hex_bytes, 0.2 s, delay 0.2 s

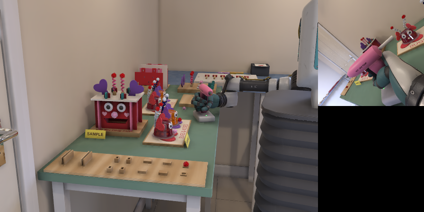R 165 351 1323, -26 3 -96, -96 -13 26, 0, tips -9 29 117, 19 29 101, 5 36 102, -8 24 74, -18 25 83. Base. Camera 434, 0 27 96, 100 0 0

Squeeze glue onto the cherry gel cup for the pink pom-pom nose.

800800800800800800AA286C6CD8458199758E87F399C8DC7E59889B87B49A792D800800800
